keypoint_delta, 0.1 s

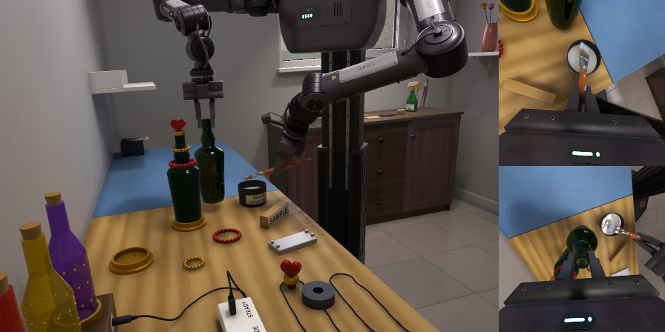R -134 162 1059, 0 100 0, 100 0 5, 26. L 67 312 1050, -35 89 30, 27 -21 94, 10. Base. Camera 429, -2 27 96, 100 6 0

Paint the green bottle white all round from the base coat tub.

R500499500526500501474500499 L500500500498502491503498510 B500500500
